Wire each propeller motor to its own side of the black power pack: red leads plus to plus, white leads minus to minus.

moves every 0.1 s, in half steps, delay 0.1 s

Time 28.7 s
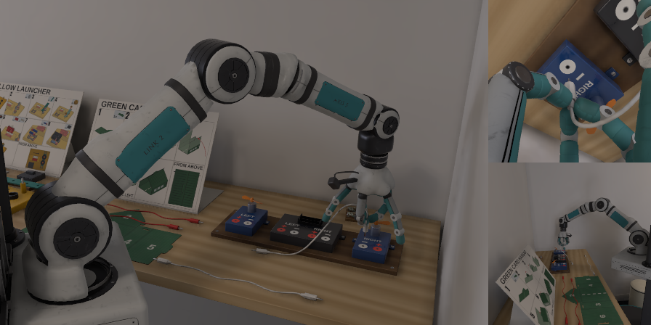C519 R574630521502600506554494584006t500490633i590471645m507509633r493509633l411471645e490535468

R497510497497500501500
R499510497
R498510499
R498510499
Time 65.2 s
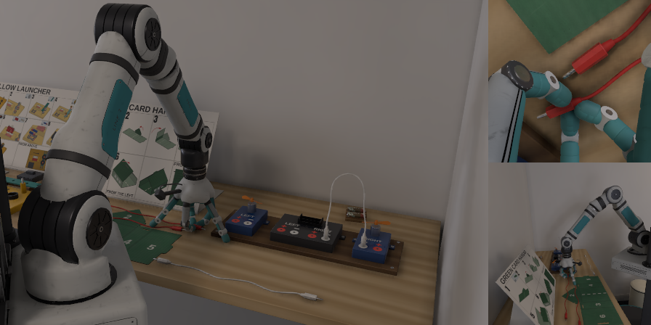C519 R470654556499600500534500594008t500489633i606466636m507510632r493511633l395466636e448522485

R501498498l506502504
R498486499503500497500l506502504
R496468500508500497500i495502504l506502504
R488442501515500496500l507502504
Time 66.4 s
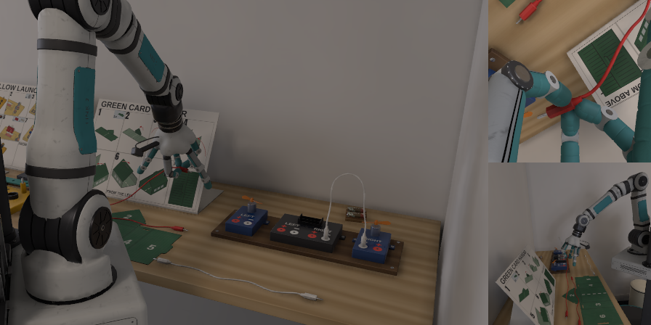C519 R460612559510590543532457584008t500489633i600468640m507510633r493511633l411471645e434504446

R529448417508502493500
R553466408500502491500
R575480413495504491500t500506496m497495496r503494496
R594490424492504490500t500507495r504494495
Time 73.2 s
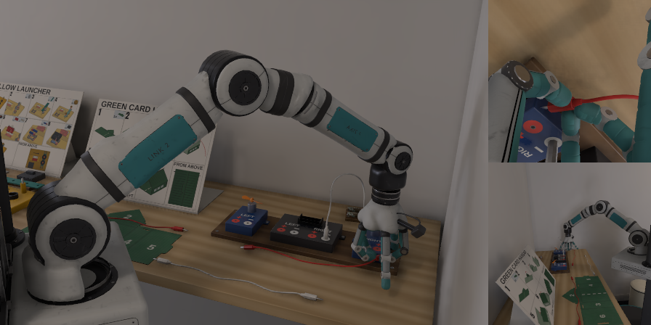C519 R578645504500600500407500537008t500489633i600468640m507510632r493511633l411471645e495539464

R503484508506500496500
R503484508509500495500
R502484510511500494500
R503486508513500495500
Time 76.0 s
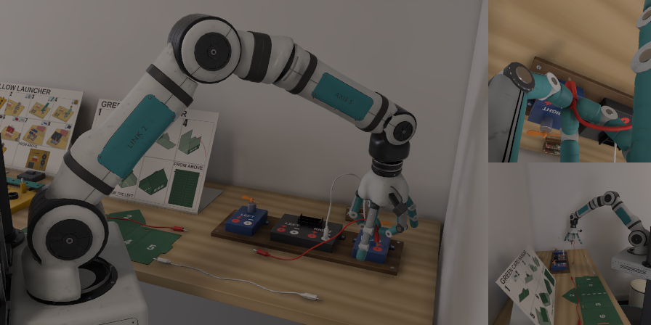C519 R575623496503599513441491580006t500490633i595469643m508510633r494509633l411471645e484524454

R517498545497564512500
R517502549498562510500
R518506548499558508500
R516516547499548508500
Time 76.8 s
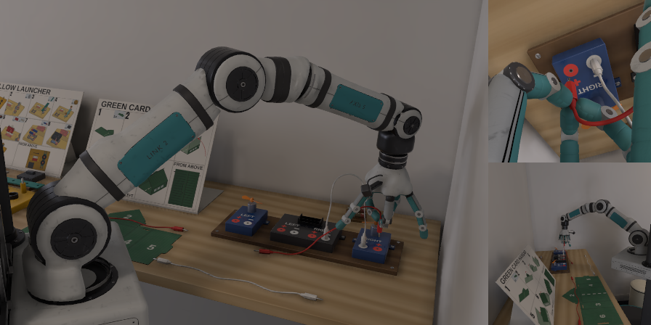C519 R582628515498600508514492599006t500490633i595469643m508510633r494509632l411471645e494539466

R500504504503502499500
hold
R499496497
hold
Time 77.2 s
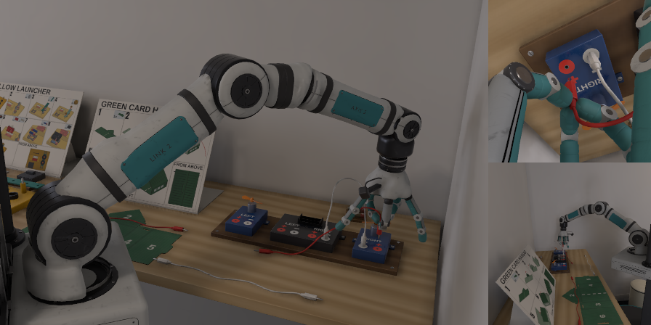C519 R582630517498600509518491598006t500490633i595469643m508510633r494509632l411471645e495541467

hold
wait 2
R499500497
R499504497497500501500
R499508497
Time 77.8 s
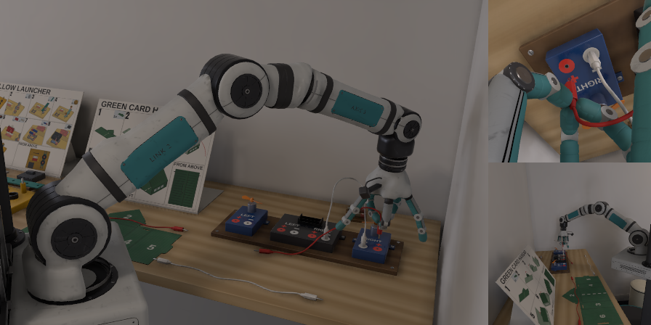C519 R582630518498600509518491598006t500490633i595469643m508510633r494509632l411471645e495541467

R499510497497500503500
R499510497
R501510498497500501500
R501508498
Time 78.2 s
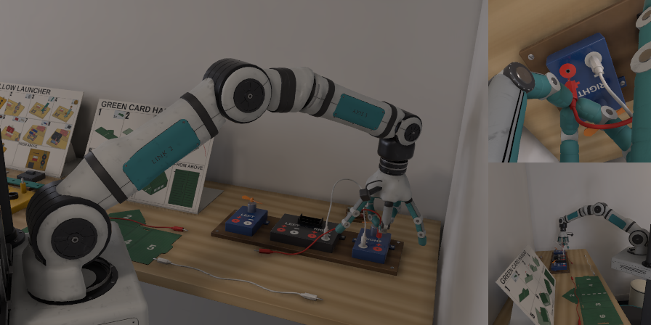C519 R582632517497600507518494598006t500490633i595469643m508510633r494509632l411471645e497543468

R499510497497500501500
R499510497
R499510497
R499508497
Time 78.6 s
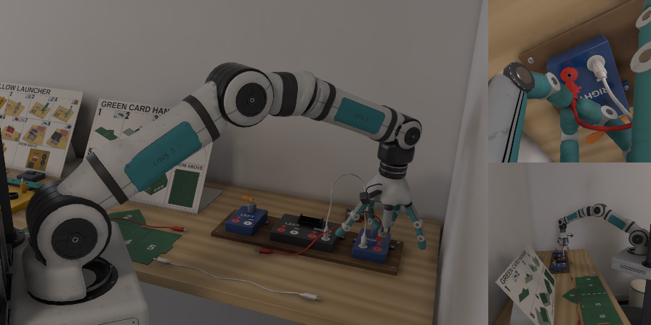C519 R583635517496600505518496598006t500490633i595469643m508510633r494509632l411471645e498545469

R499508497
R499510497
R499510497
R497510497
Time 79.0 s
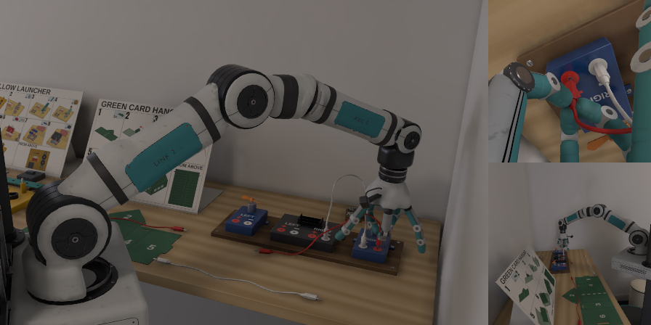C519 R583637517496600505518496598006t500490633i595469643m508510633r494509632l411471645e498546469

R497514497
R499516497
R497514497
R497514497
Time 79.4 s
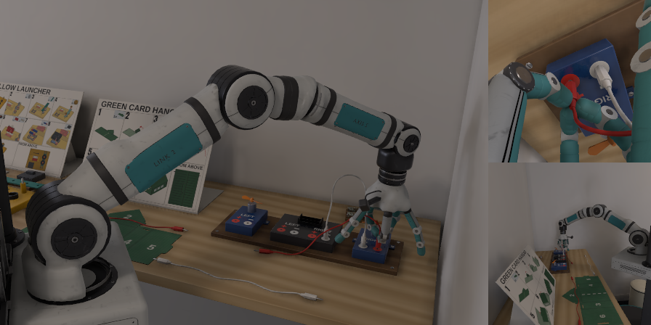C519 R583638517496600505518495598006t500490633i595469643m508510633r494509632l411471645e498546469

hold
hold
hold
R495514496
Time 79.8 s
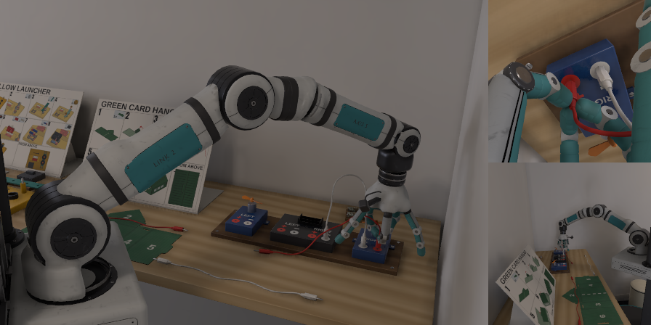C519 R583639517497600505518495598006t500490633i595469643m508510633r494509632l411471645e498546469

R492514494
R496514494
R502510495
R503506497
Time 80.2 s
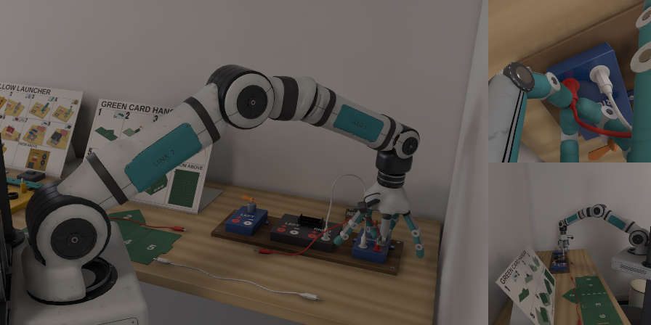C519 R582640517496600505518495598006t500490633i595469643m508510633r494509632l411471645e498546469

R504506502
R498506504
R495506502
R493506497
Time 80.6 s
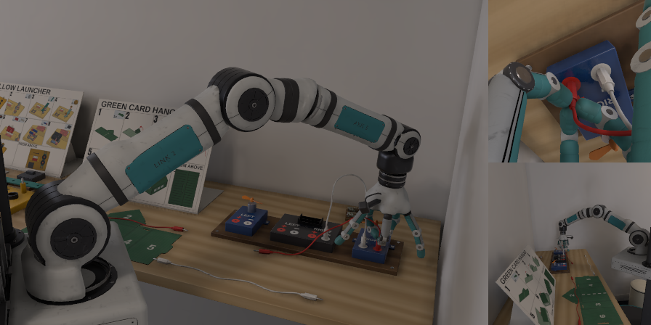C519 R583640517496600505518496598006t500490633i595469643m508510633r494509632l411471645e499547469

R494506493
R498506495
R499506497
R501506498
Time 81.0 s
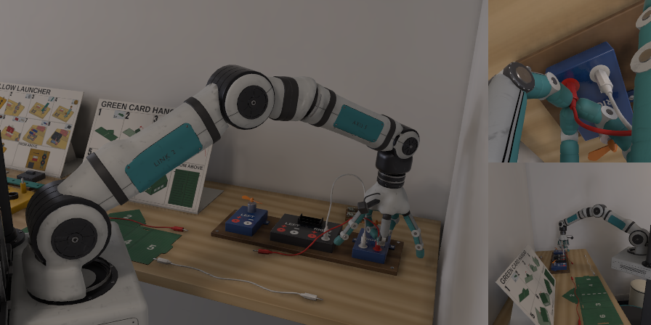C519 R582640517496600505518495598006t500490633i595469643m508510633r494509632l411471645e498546469

hold
hold
R499502497
Rt500510492i504499498m493491493r506492494
R499500497t500504497i501499499m498497498r502497498
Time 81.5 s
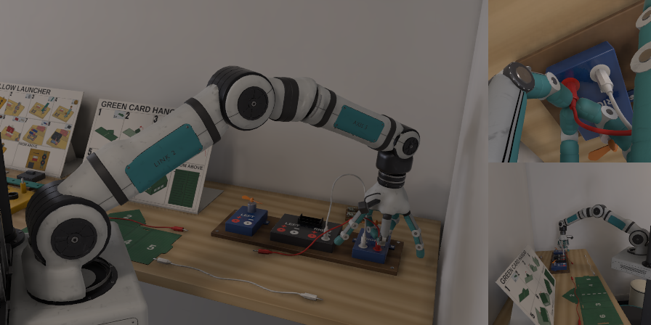C519 R582640517496600505518496598006t500490633i595469643m508510633r494509632l411471645e498546469

Rt500499500i499500500m500501500r500501500
Ri499500501
Rt500498500m501501500r499501500
Rm501502500r499502500
Rt500495500i502500499m502503500r498503500l496499498
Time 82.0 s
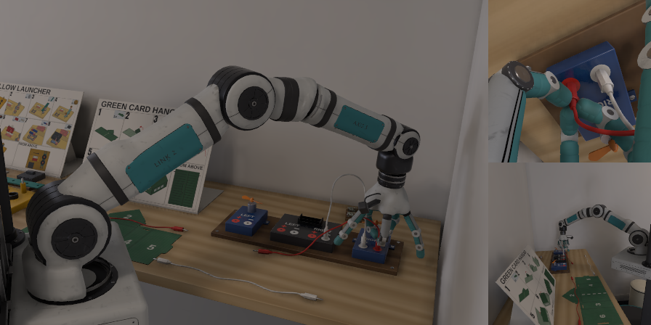C519 R582640517496600505518496598008t500489633i596469643m508511633r493509632l411471645e498546469

Rt500493500i507498495m504506500r496506500l489497494
Rt500492500i509497494m505506500r495507500l484495491
Rt500494500i511496491m503504500l485495490
Rl488496491
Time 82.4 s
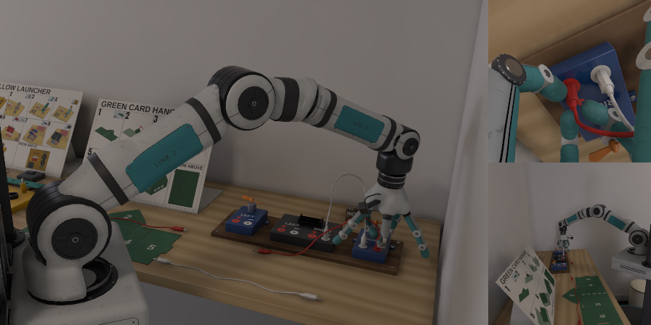C519 R582640517496600505518496598022t500481633i601468640m512516633r489515632l398467638e498546469

Ri507498494l492497493
Rt500499500i505498496m500501500l494498495
R499488497t500495500m502504500r497504501
R499474497499500497500t500492500m504506500r495507500
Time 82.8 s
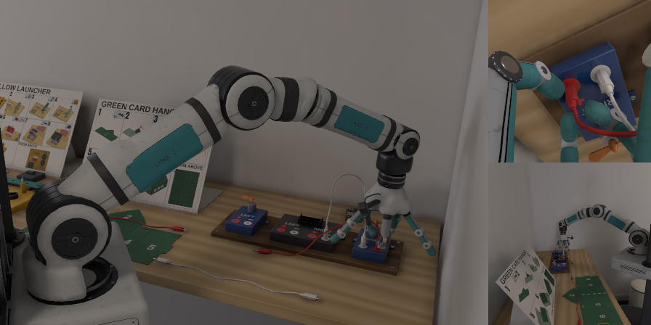C519 R582640517496600505518496598027t500479633i606466635m513518633r487517632l388464630e498546469

R499452497501500492500t500490501i504499497m506508501r494509501
R496434498506500483500t500491503i504499496m506508503r494508503
R494414495511500470500i504499496
R492404494516500461500
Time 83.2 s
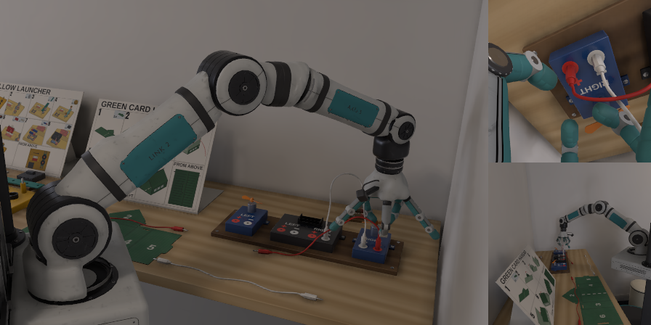C519 R582629517505600508517492598048t500468635i610464632m519526634r481526634l388463630e494539467

R491400491521502454500
R489404491522502451500t500499500
R475418487521502454500
R453436483518500466500t500500499m500500499r500500499
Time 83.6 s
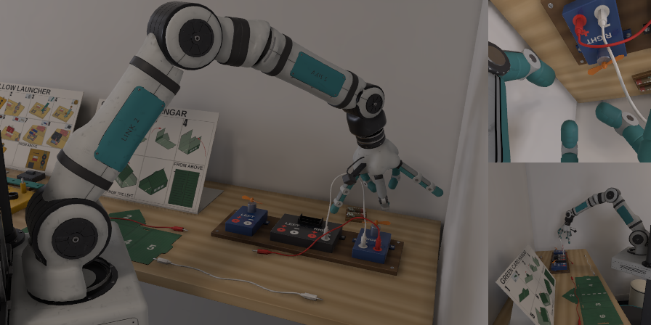C519 R581609516538590521512472595052t500466636i613464629m520528636r480528636l388463630e476519458

R429462478510500483500t500505497m498497497r502497497
R407486473503502497500t500509497m496494497r504494497
R397516480498502510500t500511498m494492498r506492498
R397536490494500519500m494491499r506492499
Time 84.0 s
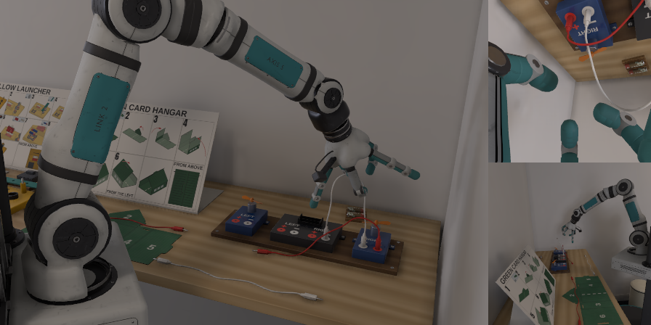C519 R565602512548584527510465593043t500472633i613464629m518524633r482524633l388463630e457509449

R403560506488500527500m497496500r503496500
R409574520483502532500t500503500m498496500r503497500
R413586531481502533500t500504499i499500501m500500499r501499499
R418588535481502533500t500500499i501500500m500499500r500499500
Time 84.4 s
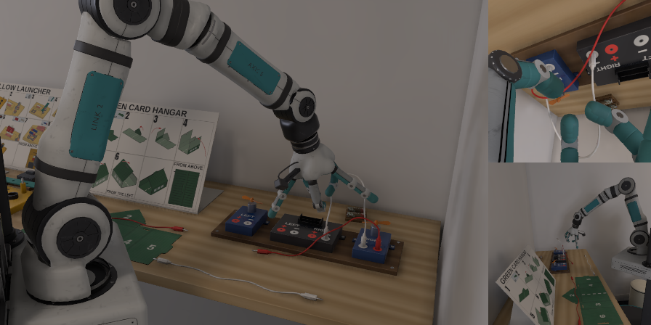C519 R545616514531593518516476596028t500478633i613464629m513518633r487518633l388463630e453507450

R420588536482502534500t500499500m499500500r500499500
R423584533483502532500t500499500m499499500r501499500
R432572528485500528500m499499500
R444560523487500523500
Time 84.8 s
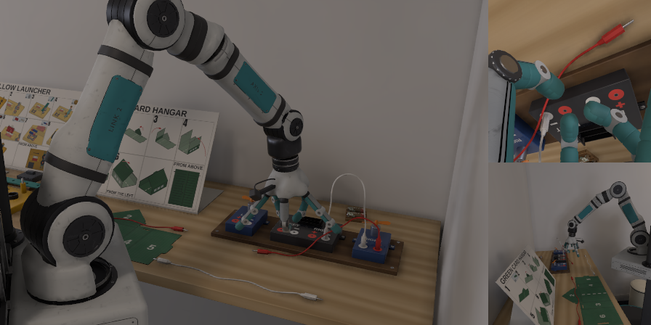C519 R527635522509600504521494598027t500478632i612464630m513518632r487517632l388463630e460513461

R465536515493500515500
R485514504498500505500
hold
hold
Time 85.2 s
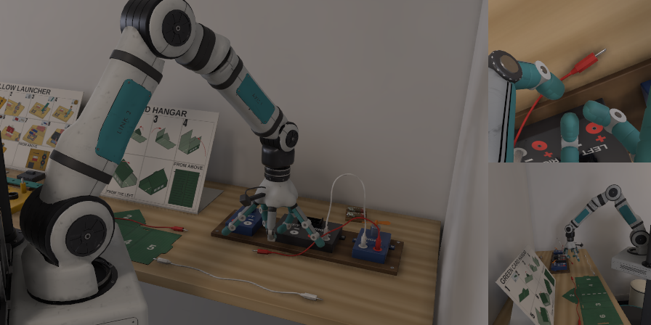C519 R521642525500600499521501598026t500479632i612464630m512517632r488517632l388463630e464517467

R483494499500490504500
R462490502502478510500
R431488506503462517500
R409492507503450523500
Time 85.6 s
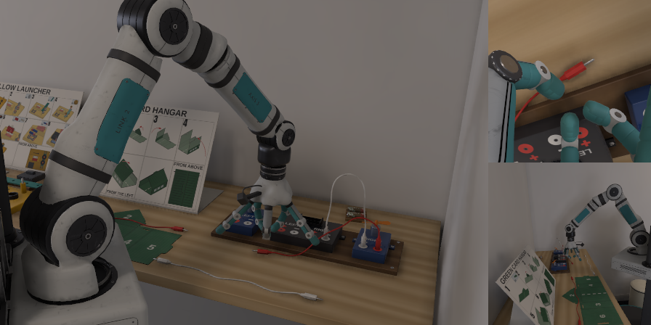C519 R515641525495600500510500599026t500479632i612464630m512517632r488517632l388463630e463516467

R398504506505444527500
R403518506508446526500
R425526505509458519500
R453528503507474514500
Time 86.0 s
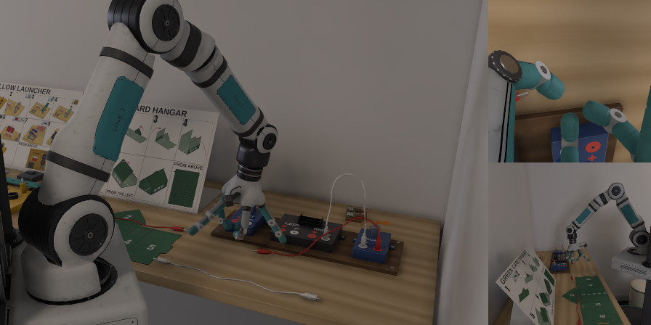C519 R495643527478598499472495596026t500479632i612464630m512517632r488517632l388463630e459515468

R478522501503488508500
R493514497501496503500
R498504495l499500499
R497502492l499500499
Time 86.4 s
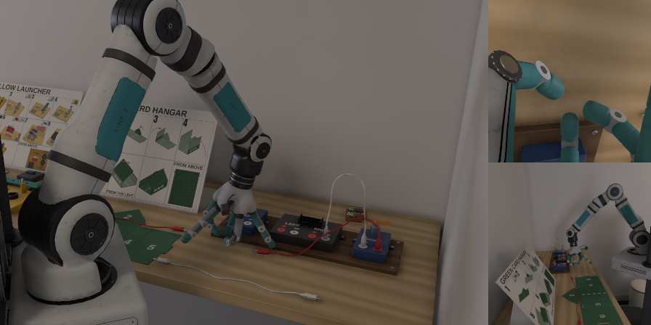C519 R490647528475597499464492593026t500479632i612464630m512517632r488517632l386463628e460516470

R496500485
R493500477l502500501
R490498474l503501503
R489494475l502500502
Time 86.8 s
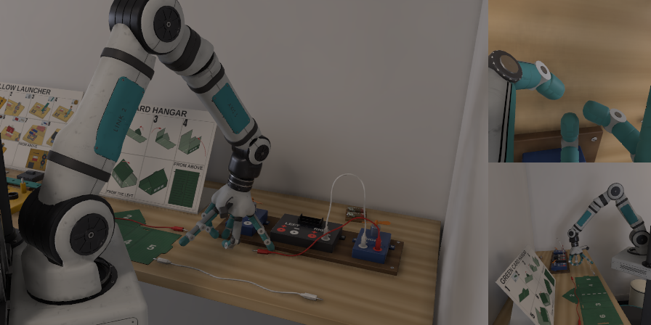C519 R489647524474597499464492593026t500479632i612464630m512517632r488517632l386463628e459515469

R497482483500502500500
R509474491499506497500
R537474495496518489500
R568478496494534484500
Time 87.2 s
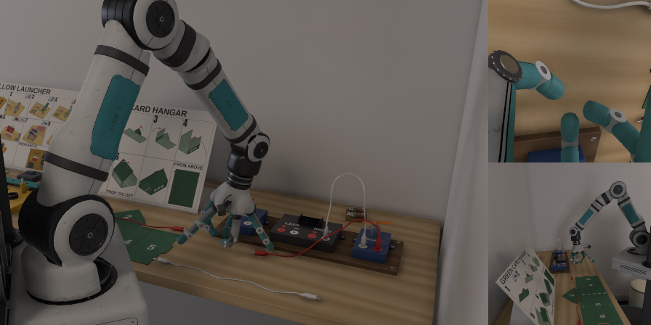C519 R490644522476597499468493594026t500479632i612464630m512517632r488517632l387463629e457513465

R595488495493548477500
R608494494495554473500
R600498493496550474500
R582498493499542478500
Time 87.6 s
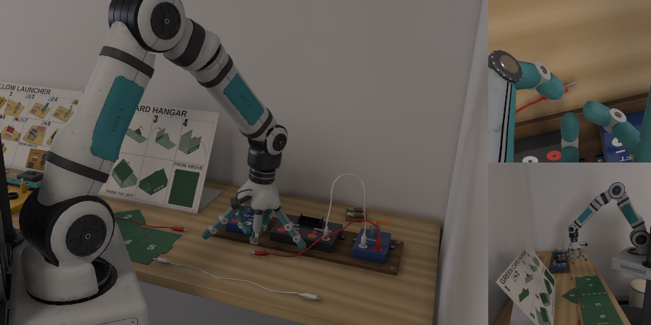C519 R511642521492600500501500600026t500479632i612464630m512517632r488517632l387463629e460514464

R548498496500524487500
R517498497
hold
R498498499501500498500
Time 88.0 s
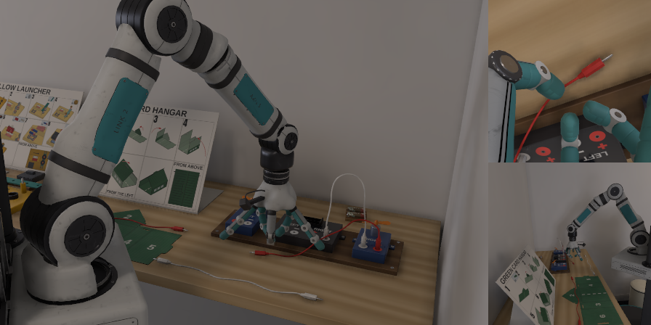C519 R520642520499600500516500599026t500479632i612464630m512517632r488517632l387463629e463515465

hold
R498500499500502500500
R496506500500506500500
R490514502500510500500
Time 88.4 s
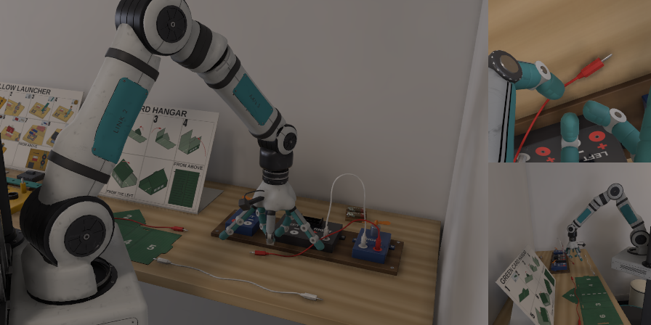C519 R520642521500600500517500598026t500479632i612464630m512517632r488517632l387463629e463515465

R485528504500518500500
R480540506500524500500
R481544507500522500500
R487538505500516500500
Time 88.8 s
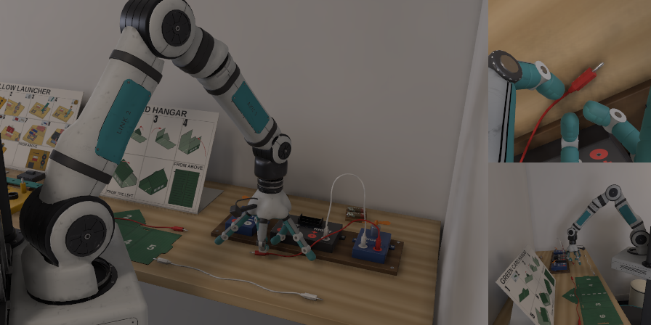C519 R516649522500600500531500595026t500479632i612464630m512517632r488517632l387463629e464517468

R494528499
R497518497501502498500
R499510497
Rt500503501m498498501r501498501
